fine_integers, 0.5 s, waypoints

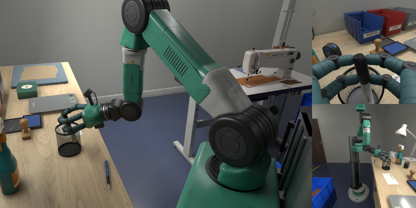R 635 -86 123, 92 26 -29, 28 -96 0, 13, tips 18 -20 129, 18 9 130, -18 14 129, -18 -15 130. Camera 90 517 572, 29 -85 -44, -93 -35 5
63527,-8595,12266,-23743,-3370,-17643,1286,1842,-2031,12915,1842,855,12959,-1842,1438,12924,-1842,-1503,12982

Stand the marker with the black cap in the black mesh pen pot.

63517,-8589,12277,-23745,-3367,-17639,3186,1842,-2412,13040,1842,2325,12999,-1842,2168,13034,-1842,-2266,13017
